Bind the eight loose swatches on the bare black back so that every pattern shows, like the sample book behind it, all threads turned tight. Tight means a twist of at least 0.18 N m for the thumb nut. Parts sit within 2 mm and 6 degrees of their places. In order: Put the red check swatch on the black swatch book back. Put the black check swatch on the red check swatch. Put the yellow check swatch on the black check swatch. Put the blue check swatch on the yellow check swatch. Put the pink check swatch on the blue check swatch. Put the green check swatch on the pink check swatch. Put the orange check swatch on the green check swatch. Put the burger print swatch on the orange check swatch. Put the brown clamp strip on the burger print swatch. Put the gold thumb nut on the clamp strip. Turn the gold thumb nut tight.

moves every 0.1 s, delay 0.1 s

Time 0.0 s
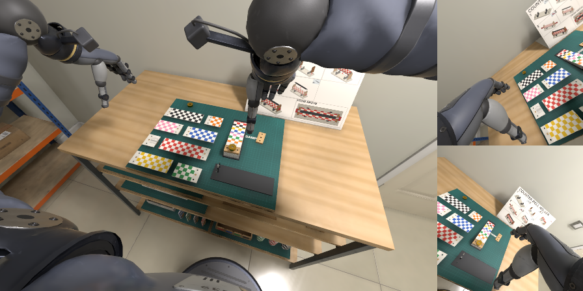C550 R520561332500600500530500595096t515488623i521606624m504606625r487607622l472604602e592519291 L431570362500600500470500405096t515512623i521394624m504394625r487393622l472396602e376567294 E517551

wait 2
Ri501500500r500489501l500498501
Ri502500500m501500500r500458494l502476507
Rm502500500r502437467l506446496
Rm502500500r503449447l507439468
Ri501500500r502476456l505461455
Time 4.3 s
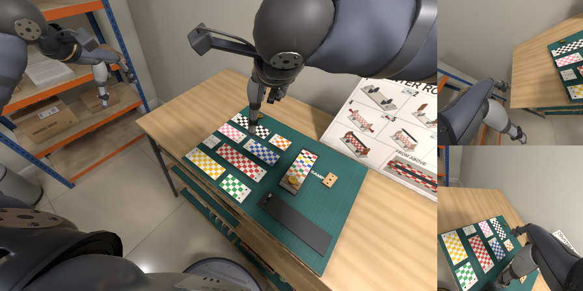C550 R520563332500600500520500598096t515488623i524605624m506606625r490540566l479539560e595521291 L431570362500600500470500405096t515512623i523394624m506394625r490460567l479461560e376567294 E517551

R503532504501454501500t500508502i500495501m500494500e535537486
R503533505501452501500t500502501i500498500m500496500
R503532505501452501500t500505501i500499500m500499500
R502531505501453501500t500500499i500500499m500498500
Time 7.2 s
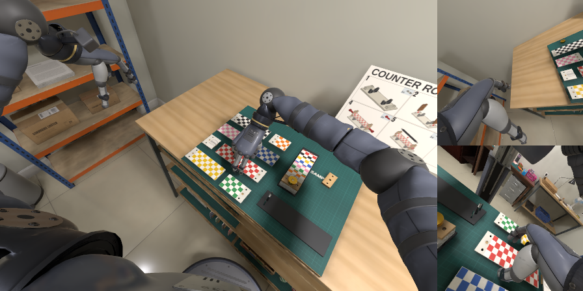C550 R524627340498600498433497426068t515505624i524588626m506588625r490540566l478539559e582573298 L431570362500600500470500405096t515512623i523394624m506394625r490460567l479461560e376567294 E517551

R500506500
R500506500
R500505500
R500505500
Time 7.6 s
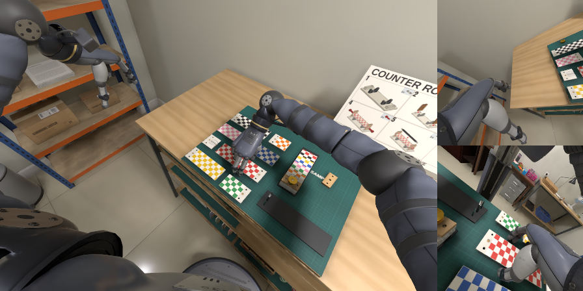C550 R524629340498600498433497426068t515505624i524588626m506588625r490540566l478539559e582574298 L431570362500600500470500405096t515512623i523394624m506394625r490460567l479461560e376567294 E517551

R500505500
R500500500
hold
hold
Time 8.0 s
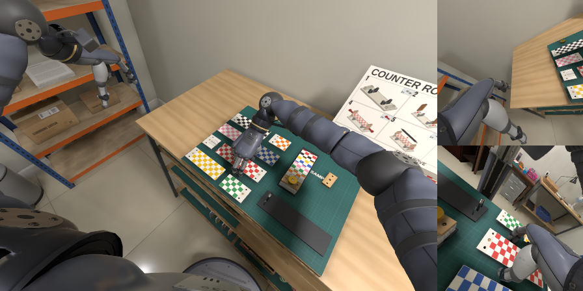C550 R524630340498600498433498426068t515505624i524588626m506588625r490540566l478539559e581574299 L431570362500600500470500405096t515512623i523394624m506394625r490460567l479461560e376567294 E517551

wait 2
R500500499
hold
Rt500501500
hold
R500499499
Rt500504500m500498500
Rt500512500i500491499m500489500
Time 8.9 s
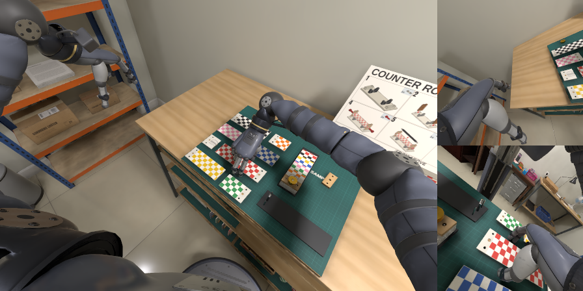C550 R524630340498600498433497426067t515505624i524588626m506588625r490540566l478539559e582574298 L431570362500600500470500405096t515512623i523394624m506394625r490460567l479461560e376567294 E517551

Ri500490499m500489500
Rt500505500i500490500m500495500
Rt500501500i500501500
Rt500506500i500499500m500498499r500500499l501500499
